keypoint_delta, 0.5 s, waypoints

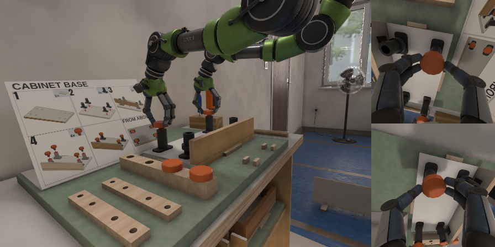R 93 114 899, 13 99 -5, 92 -14 -36, 41, tips 0 -29 145, 12 29 146, -12 30 146. L -92 114 675, 11 99 -8, -80 14 58, 42, tips 0 29 145, 12 -29 146, -12 -30 146. Base. Camera 1077, -1 18 98, 100 6 0

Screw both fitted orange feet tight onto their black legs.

R499501498495501499507500506t500498500i500503500m500503500 L499502498496500501509499504t500502500i500498500m500498500 B500500500
